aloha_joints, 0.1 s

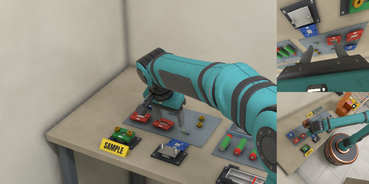R joints -8 -3 112 -19 61 63, 660 18 72, 24 -25 -94, 73 68 0, 66. Camera -350 348 806, 83 -20 -51, -25 -97 -4
[-0.134, -0.051, 1.946, -0.327, 1.056, 1.093, 0.60]

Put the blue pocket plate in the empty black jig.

[-0.127, -0.110, 2.034, -0.323, 1.032, 1.089, 0.60]
